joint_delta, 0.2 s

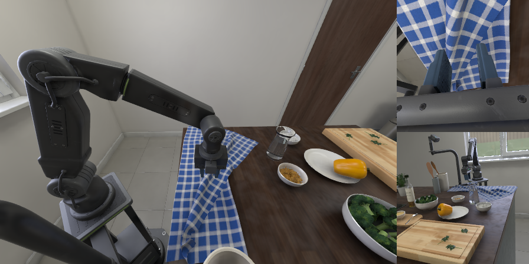R joints 35 18 103 4 58 102, 318 -270 113, 6 4 -100, 65 -76 1, 36. Camera 83 -440 492, 59 55 -59, 69 -73 0

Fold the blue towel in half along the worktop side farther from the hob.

R450550426518513592500
